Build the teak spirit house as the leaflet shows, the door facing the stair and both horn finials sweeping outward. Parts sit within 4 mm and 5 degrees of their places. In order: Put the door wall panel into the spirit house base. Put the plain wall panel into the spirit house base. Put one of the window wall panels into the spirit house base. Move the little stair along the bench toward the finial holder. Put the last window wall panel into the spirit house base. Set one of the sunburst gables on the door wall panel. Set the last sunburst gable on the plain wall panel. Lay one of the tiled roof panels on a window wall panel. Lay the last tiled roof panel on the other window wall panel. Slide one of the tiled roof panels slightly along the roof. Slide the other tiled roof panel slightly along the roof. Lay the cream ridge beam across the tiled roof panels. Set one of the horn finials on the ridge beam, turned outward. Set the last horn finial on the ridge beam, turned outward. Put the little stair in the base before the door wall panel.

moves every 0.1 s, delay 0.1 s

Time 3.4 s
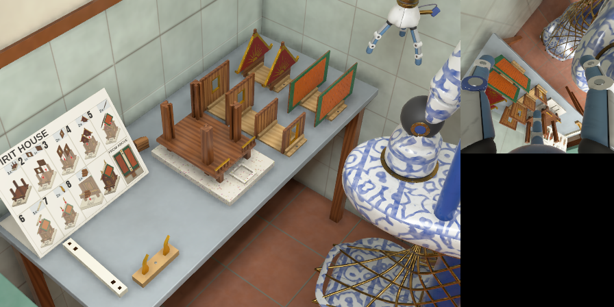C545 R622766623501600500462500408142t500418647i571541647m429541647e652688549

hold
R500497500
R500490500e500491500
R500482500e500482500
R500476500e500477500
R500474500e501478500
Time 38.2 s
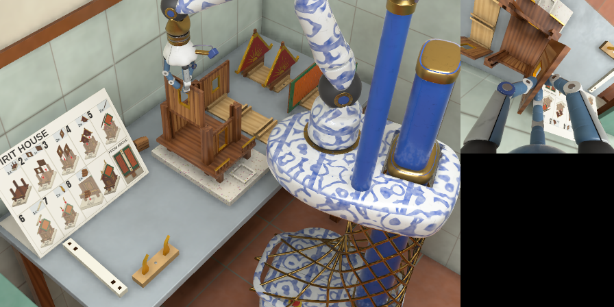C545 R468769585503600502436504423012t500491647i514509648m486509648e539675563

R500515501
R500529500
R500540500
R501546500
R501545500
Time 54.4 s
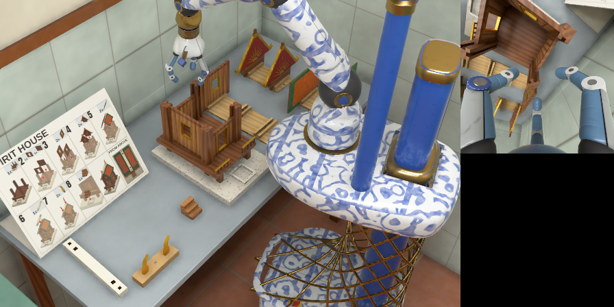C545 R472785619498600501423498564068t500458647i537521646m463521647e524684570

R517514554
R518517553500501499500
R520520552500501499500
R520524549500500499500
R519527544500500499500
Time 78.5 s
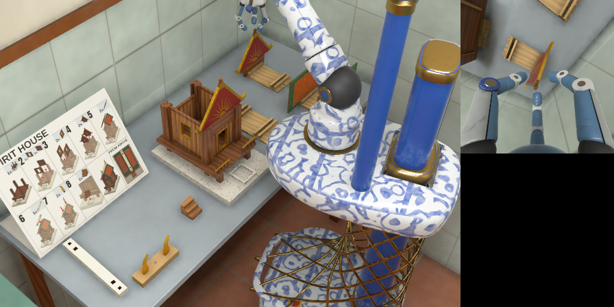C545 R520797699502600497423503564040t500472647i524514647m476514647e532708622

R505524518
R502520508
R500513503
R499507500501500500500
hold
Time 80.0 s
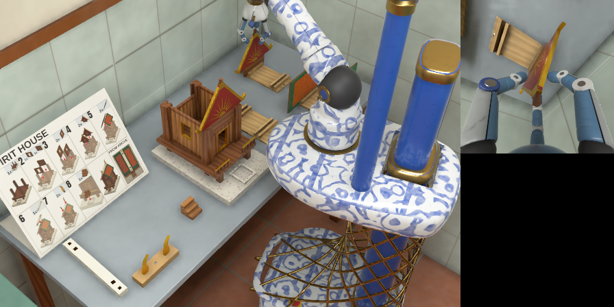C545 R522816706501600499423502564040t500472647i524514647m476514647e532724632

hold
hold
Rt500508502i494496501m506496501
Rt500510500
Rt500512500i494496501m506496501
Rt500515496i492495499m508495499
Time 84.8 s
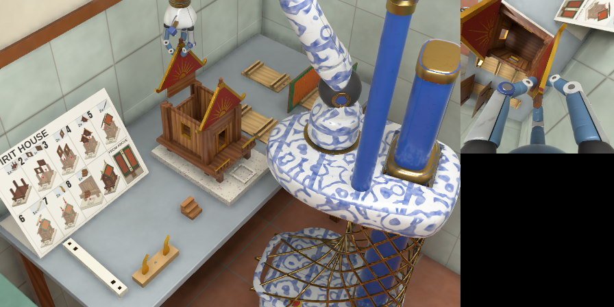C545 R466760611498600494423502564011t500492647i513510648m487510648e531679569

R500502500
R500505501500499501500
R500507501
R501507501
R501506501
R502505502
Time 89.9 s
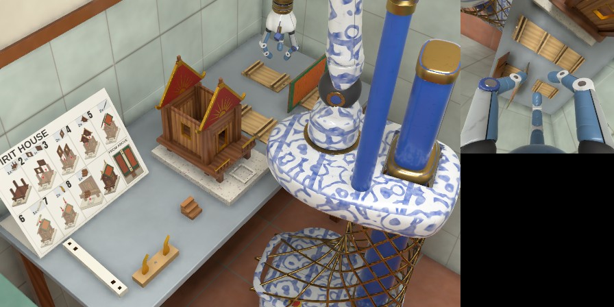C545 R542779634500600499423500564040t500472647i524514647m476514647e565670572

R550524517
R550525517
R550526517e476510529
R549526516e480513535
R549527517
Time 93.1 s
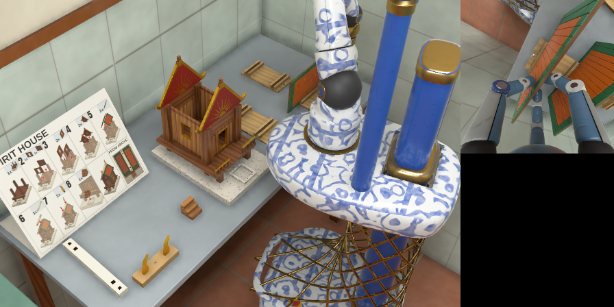C545 R590819652500600498423501564014t500490645i515509647m485509648e559691618

Rt500515494i494494498m507494498
Rt500516493i492491497m508491497
Rt500517491i493487495m508487495
Rt500519488i492484493m508484493
Rt500521485i492483493m508483493
hold
R500499500
R500492500
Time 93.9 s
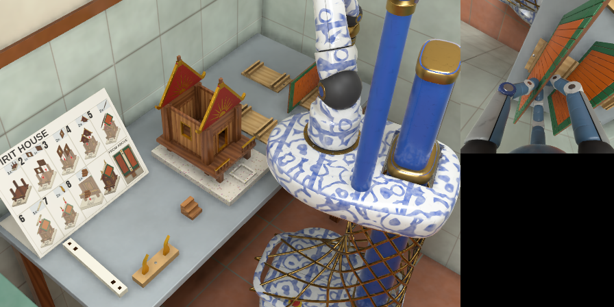C545 R590819652500600498423501564010t500495645i513511648m487511648e559691617

R499482499
R494468497e489484477
R487458493
R477453489
R471454485
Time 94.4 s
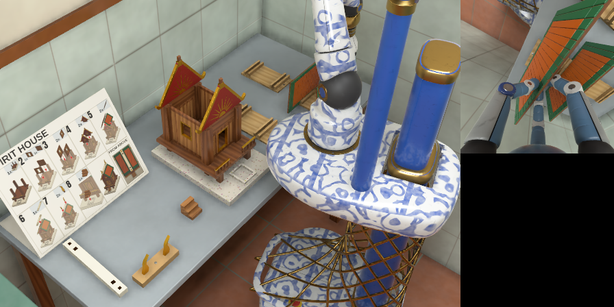C545 R587805651500600499423501564010t500496645i513511648m487511648e555681603

R466456482
R463458482499500501500
R462460481
R462461480498501501500
R461462479498505500500
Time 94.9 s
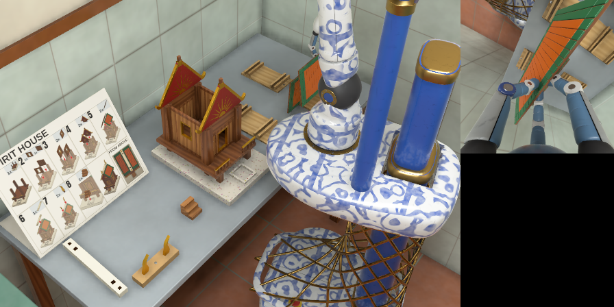C545 R569783641500600499423500564010t500496645i513511648m487511649e565670576

R461463479497511499500
R461464479496515498500
R461464479496518498500
R460465479496519498500
R461466479495520498500
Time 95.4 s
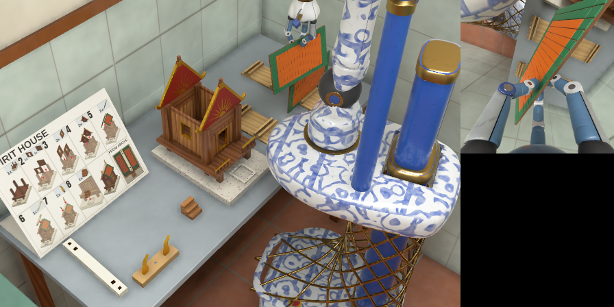C545 R550764631502600495440505580010t500496645i513511648m487511649e580670566

R459467479495520498500
R459468479495519499500
R459469478495519499500
R458469478495519499500
R458470478495520500500
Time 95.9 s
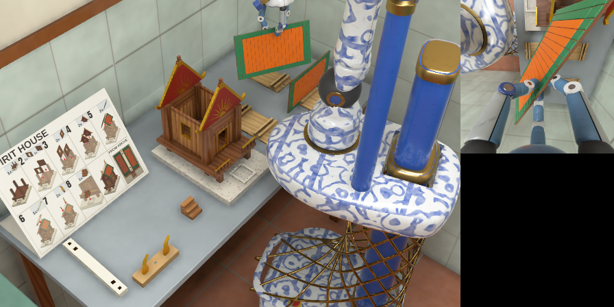C545 R530748620503599488471513595010t500496645i513511648m487511649e577669566

R457471478495520500500
R457473477495519500500
R456475476495519501500
R455478476495520501500
R455480476495520501500
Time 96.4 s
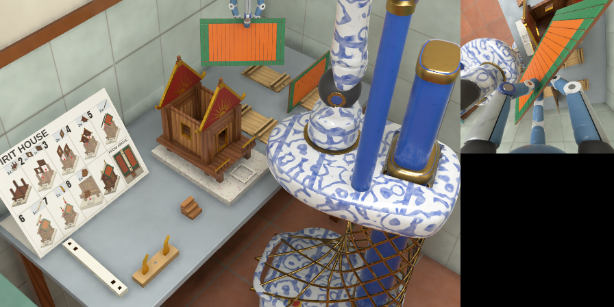C545 R507734608498598481506519598010t500496645i513511648m487511649e569669567

R454484475495519501500
R452489473495519502500
R453499473495520502500
R455510475495520503500
R461525479495520503500
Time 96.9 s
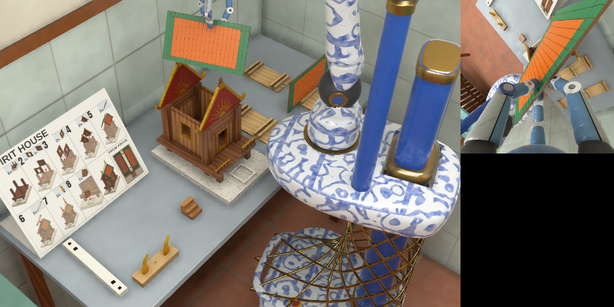C545 R484729595489596476539527588010t500496645i513511648m487511649e559670568

R469537483496519503500
R479546488497517503500
R487549492498514503500
R494545496499508502500
R498537498
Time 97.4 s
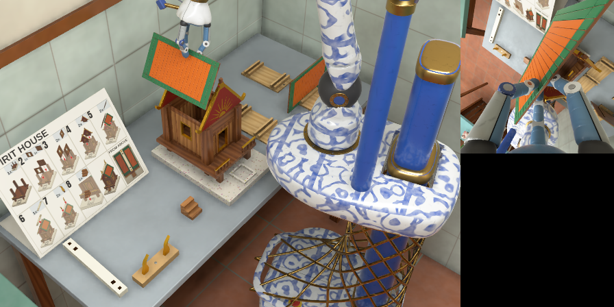C545 R471750588479594475561533572010t500496645i513511648m487511649e554671568

R499526499500501501500
R500516500
hold
R500502500
hold
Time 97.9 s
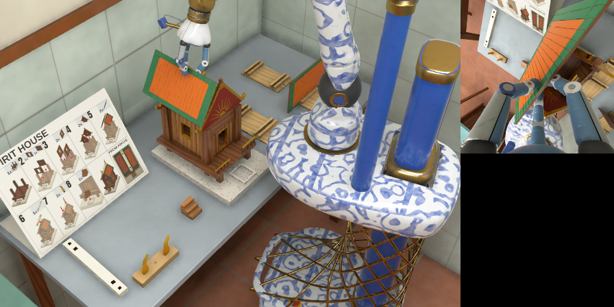C545 R471760588478594475562533571010t500496645i513511648m487511649e552671568

hold
hold
R503505501500501499500
R505511503500502499500
R506514504500503499500
R506513504499503499500
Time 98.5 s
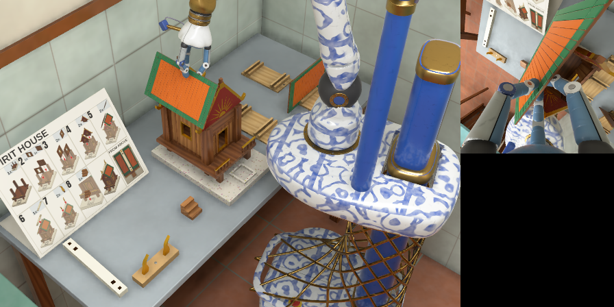C545 R472764588478594476563533570010t500496645i513511648m487511649e551672569

R505511503
R502509502
R500505502
R499502502500499501500
R499500502501497501500
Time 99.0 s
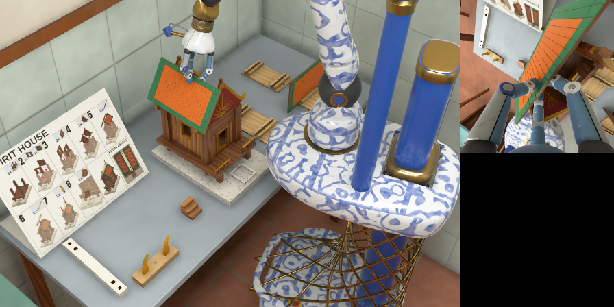C545 R473768589478594475565533569010t500496645i513511648m487511649e550672569

R500500501502495500500
hold
hold
hold
R500500500t500515490i492491495m508491495
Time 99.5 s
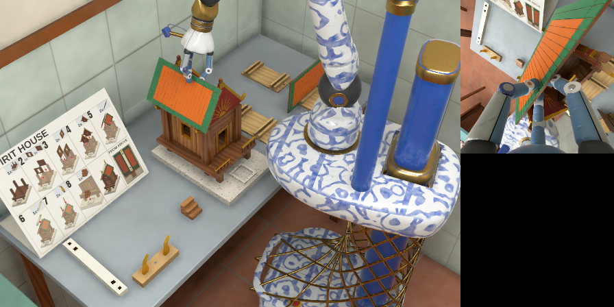C545 R473769590479595476561532572010t500496645i513511648m487512649e549672569

Rt500505497i498496499m502496499
Rt500499500i501500500m499500500
Rt500498500i502500500
R502501503502499498500t500498500i502500500m498500500
R504502505504499496500t500498500i503500500m497500500
R504503504508500492500t500493500i505501499m495501499
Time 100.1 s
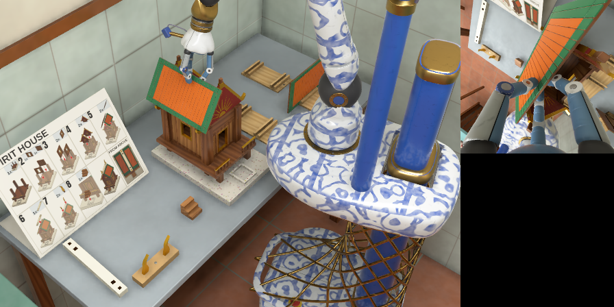C545 R474769591482596478561529574016t500492645i515513649m485513649e549672569

R503503502512500489500t500484500i509502498m490502498
R501502501514500488500t500481501i511504498m486504497
R502501502513500489500i507502499m488503497
R503498504509500493500i503500500m494501499
R504495505505500497500m500499500
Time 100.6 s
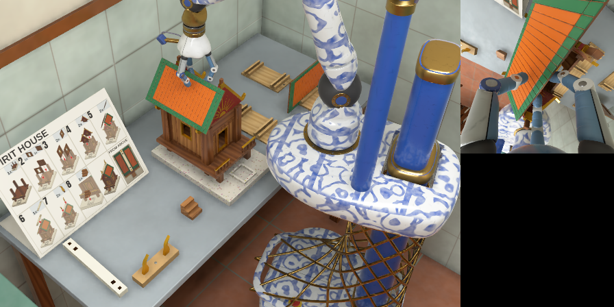C545 R476770593499600498564502577044t500473646i525515647m472516646e545673566

R504491504i499499500m504498501
R503486503
R502480503
R502476503
R502478503
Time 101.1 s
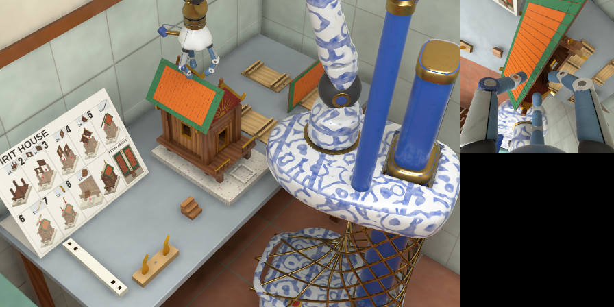C545 R477762595500600500564501577041t500472646i525514647m475514646e549672566

R505485504500500499500
R514495511
R525504521500499500500
R533511529500495500500
R537514532500490500500
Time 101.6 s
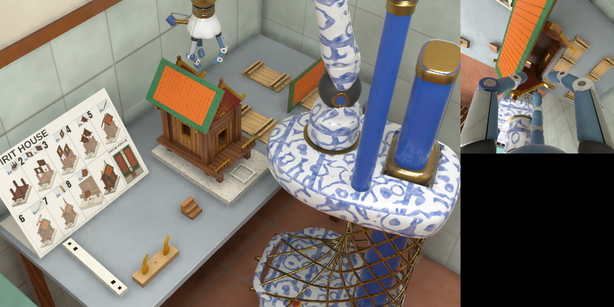C545 R487760603500600500562501578040t500472646i525514647m475514646e555671567

R538515532500485500500
R537515531501481500500
R536515530501480499500
R536515530501480499500
R537516530500481500500
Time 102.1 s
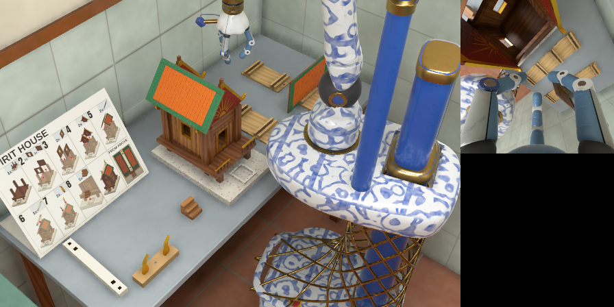C545 R506768619500600499534501594040t500472646i525514647m475514646e560670570

R536517531500480500500
R535517530501480500500
R535517530501480500500
R536517530501480500500
R536517530501481499500
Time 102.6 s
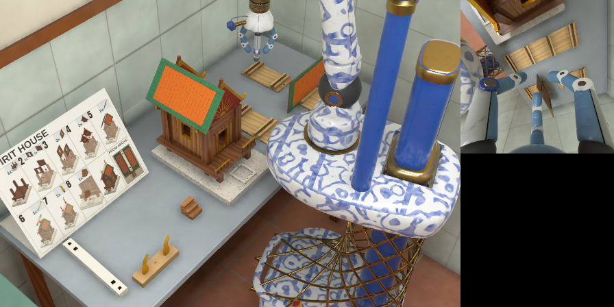C545 R524777634499600499499501600040t500472646i525514647m475514646e558671575

R536519530501480499500
R535519530501480499500
R535519529501480499500
R535519529501480500500e488510526
R534520529500480500500e490512530
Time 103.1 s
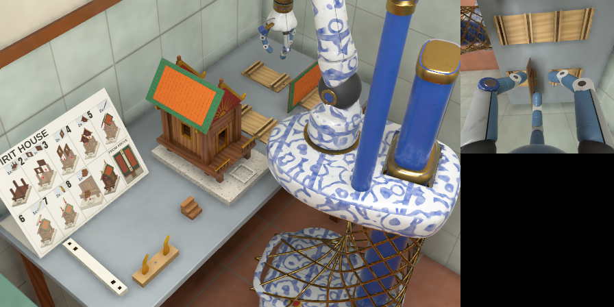C545 R543787650499600498464501593040t500472646i525514647m475514646e552675587

R534522529500480499500
R534523529501480499500
R534523528501481500500
R532524526501481500500
R530526524501482500500
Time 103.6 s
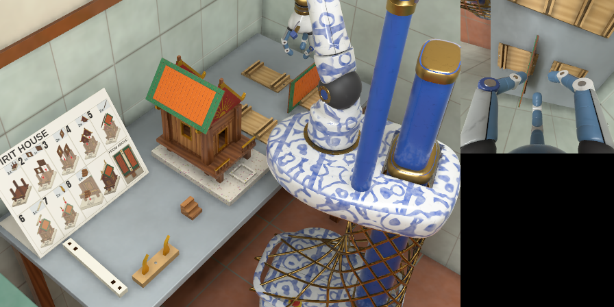C545 R560799664500600498434502575040t500472646i525514647m475514646e552683605

R524525520501485499500
R517523514501490499500
R508518508501495500500
R503513502
R501507500
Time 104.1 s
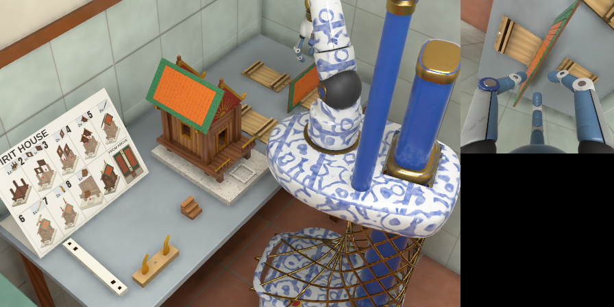C545 R568810671500600498423501564040t500472646i525514647m475514646e555690616

hold
hold
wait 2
R502504499
R504509499500500499500
R504515499
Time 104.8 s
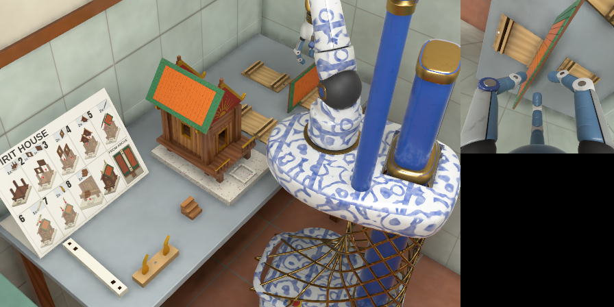C545 R568812670500600498423501564040t500472646i525514647m475514646e555691617

R503518498
R502516498
R502510500
hold
hold
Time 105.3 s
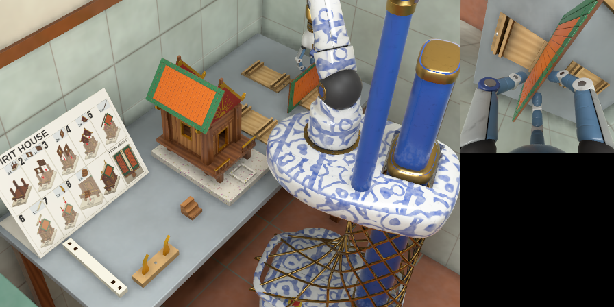C545 R570819670501600498423502564040t500472646i525514647m475514646e556694621

hold
hold
Rt500508502i494497501m506497501
Rt500510501
Rt500511500i494496501m506497501
Rt500515497i492495500m507496500
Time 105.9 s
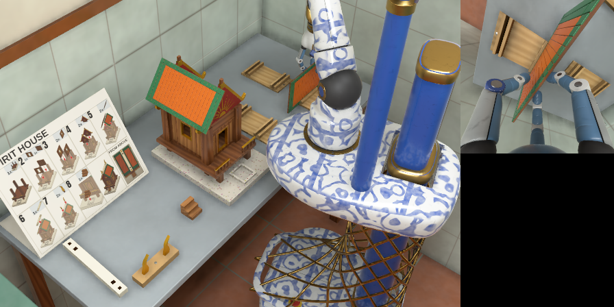C545 R570819670501600499423502564027t500481647i520512648m480512648e556694621

Rt500515496i492495499m508495499
Rt500515495
Rt500515494i495497498m505497499
Rt500516493i493494497m507494498
Rt500516492i491490494m508490496
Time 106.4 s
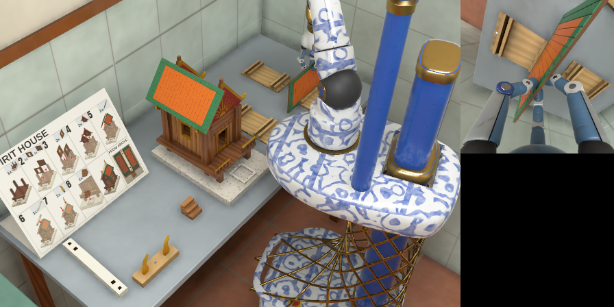C545 R569819670501600499423502564012t500494645i514511648m486512648e556694621

Rt500516491i491486493m508487494
Ri492484493m508483493
Ri492483493
R500499499
R500492500
R499484500
R497477498
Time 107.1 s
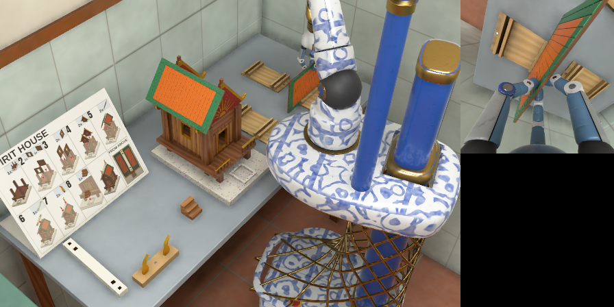C545 R569817670501600499423502564010t500494646i513510648m487510648e555692619

R492474493500499500500
R481470486499492499500
R471467478497484497500
R464466473497479496500
R461467471497477496500
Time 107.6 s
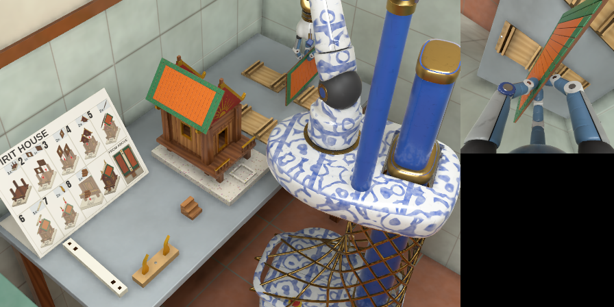C545 R561802663504600498415505552010t500494646i513510648m487510648e552682604

R460469470497477495500
R459470469497477495500
R458472468498477495500
R458473468498477495500
R457474467498477495500
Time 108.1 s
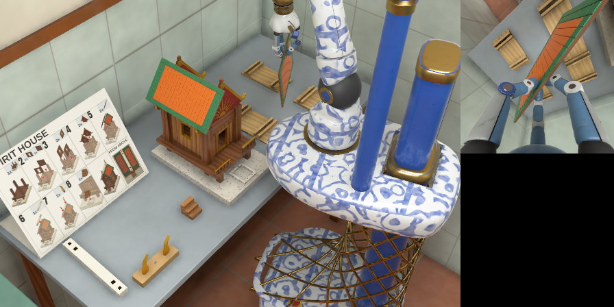C545 R540787648513599499402513513010t500494646i513510648m487510648e552675586

R457474467499477495500
R458475467500477495500
R458476467500477495500
R457476467500477495500
R457476467500477495500
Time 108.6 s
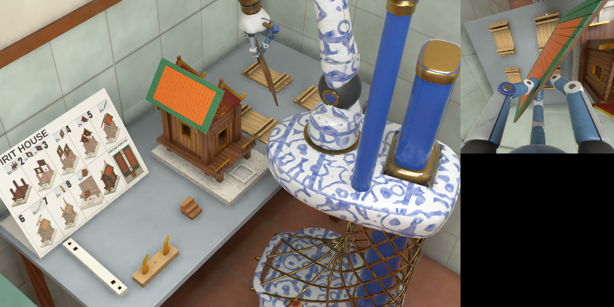C545 R519773631522597506407523472010t500494646i513510648m487510648e554672575

R458477467501478496500
R458479467501478496500
R458480467502478496500
R460481468502479497500
R466485472502482497500
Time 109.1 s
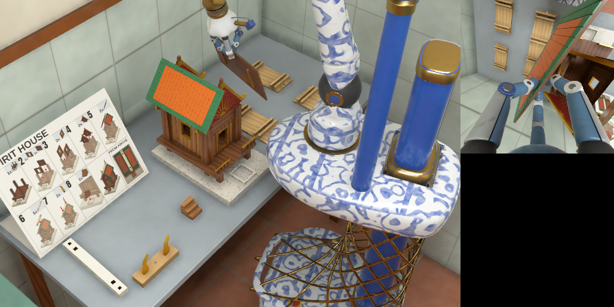C545 R497762614525595519427531439010t500494646i513510648m487510648e550672571

R474490478501486498500
R484499488501491499500
R494505495
R499506499
hold
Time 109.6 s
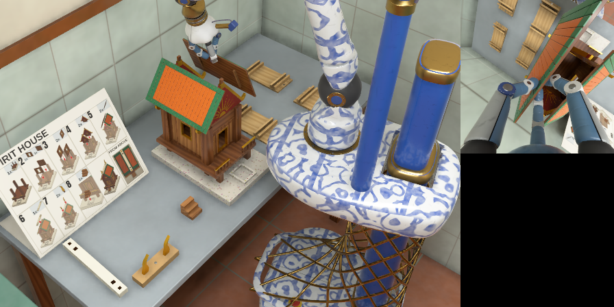C545 R487760607523594526440534428010t500494646i513510648m487510648e546673570

hold
hold
hold
R498502499502500499500
R495506497504501498500
R492510495506502497500
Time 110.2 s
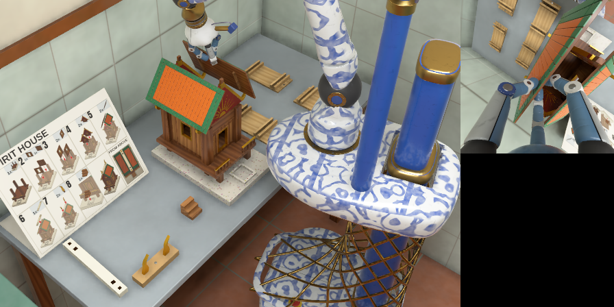C545 R486761606524593528440537429010t500494646i513510648m487510648e544674570

R490512495507502497500
R492511495506501498500
R495510496504501498500
R498508498503501499500
R498507499502500499500
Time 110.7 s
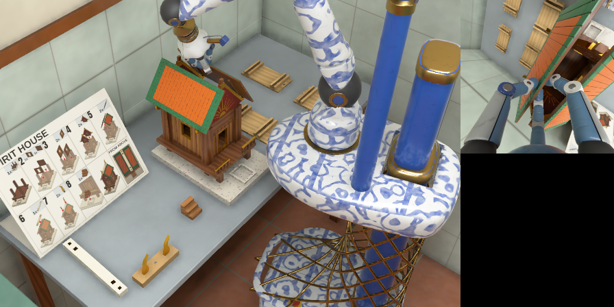C545 R483767604529589535439545435010t500494646i514509648m487510648e537676569

R500504498
R501501497
R502500498498498500500
R501500499497496500500
hold
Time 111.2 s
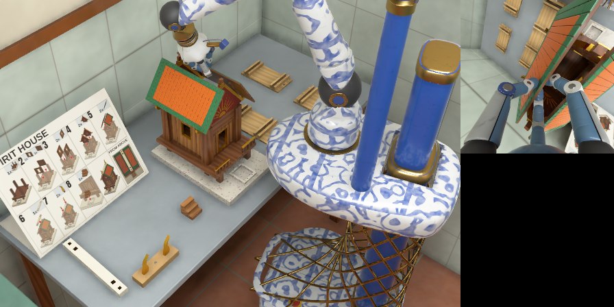C545 R483768604528589535441545433010t500494646i514509648m487510648e537676569

R500500500499498500500
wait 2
Rt500512493i494488495m508492495
Rt500504498i498496499m502496499
R500499500498500501500t500499500i501500500m499500500
R500500500496500503500t500499500i501500500m498500500
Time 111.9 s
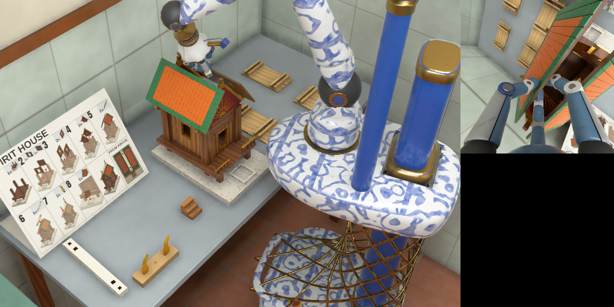C545 R483768604527590535443544431011t500493646i514511648m487511648e538676569

R500501500491499506500t500498500i502500500m498500500
R499502499487499509500t500498499i503501499m497501499
R499502499485499512500t500493499i505502499m495502499
R499502498485500512500t500484499i510504498m490503498
R498501498486500512500t500482501i513505499m488504499
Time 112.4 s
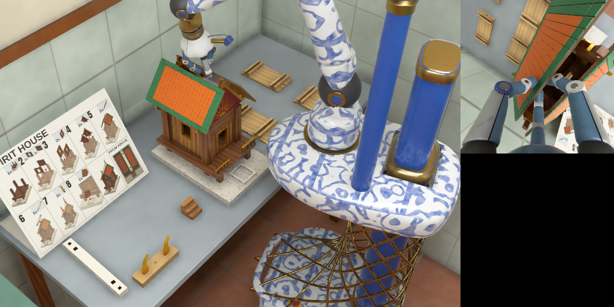C545 R482770602514598517439522423021t500488646i517512648m483513648e545674571

R498501498487500511500t500487501i508503499m492502499
R497498497491500508500i503501500m497501500
R496495496495500504500i498498500m501499500
R496490496
R498486497
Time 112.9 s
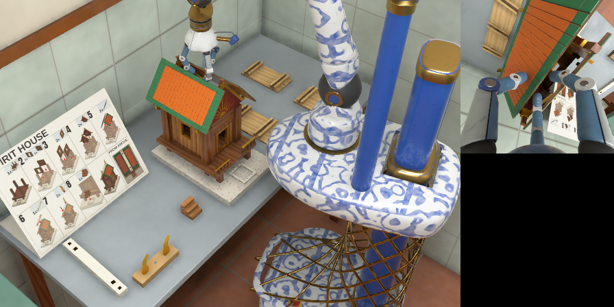C545 R480769600500600500438501422042t500472647i526515647m475515647e549673572

R498480497
R498476497
R498483498
hold
R500500500
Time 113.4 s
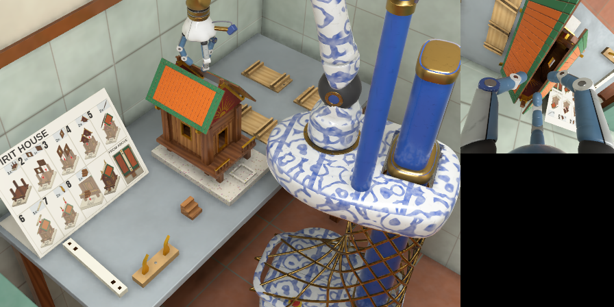C545 R480760599500600500438501422040t500472647i524514647m476514647e551672571

hold
R501499500t500497500i502502500m498501500
R503493499501500501500t500491500i507504500m493504500
R509487497502500502500t500486500i512507500m488507500
R523482491505500506500t500483500i515509500m485509500
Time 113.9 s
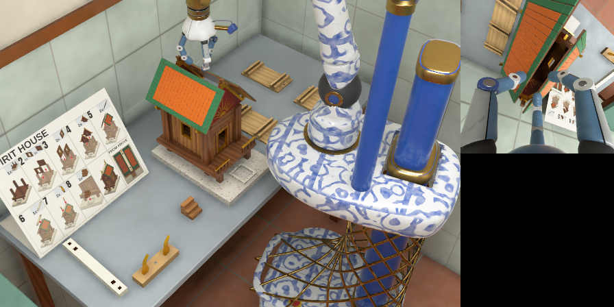C545 R480758599500600501438501422049t500467647i528516647m472516647e554671569

R536481486509500511500i512507500
R545490483511500513500
R546502483510500513500
R537512487507500509500
R527516491504500504500m499500500
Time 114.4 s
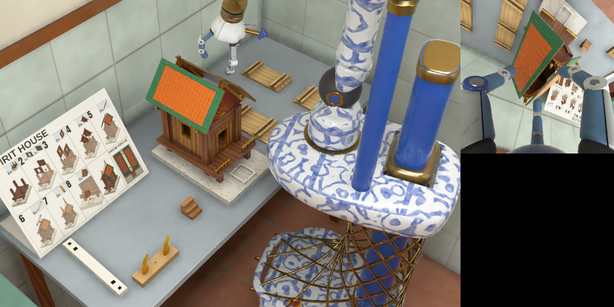C545 R499754592479596517438500422079t500452647i541524647m459524647e588671555

R514516495
R505512498
R501506500
hold
hold
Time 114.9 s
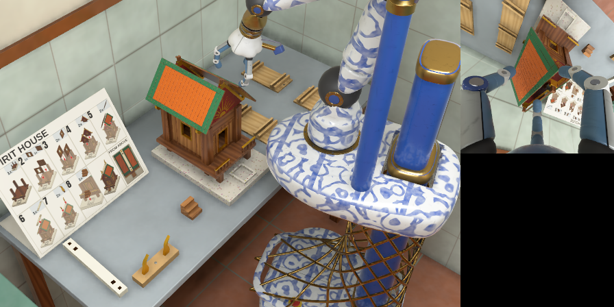C545 R505760590478596519438501422079t500452647i541524647m459524647e591672554

hold
hold
R500507500
R500513499500500501500
R499515499
R499512500
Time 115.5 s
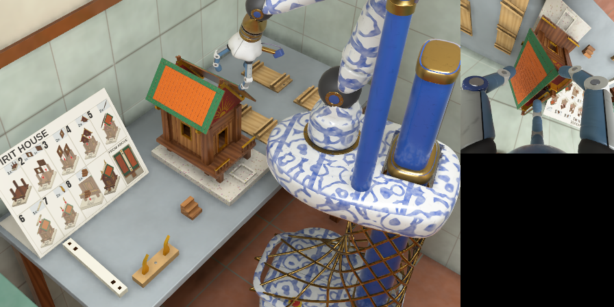C545 R505764590477596519438501422079t500452647i541524647m459524647e589671554

R497507503
R496503504
R495501504
R495500504
R495500504
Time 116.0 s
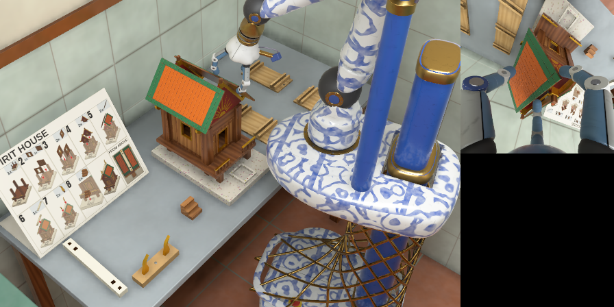C545 R503767592477596519438500422080t500452647i542524647m459524647e586670556

R495500504
R496500504
R497499503
Ri499499500
Ri498499500
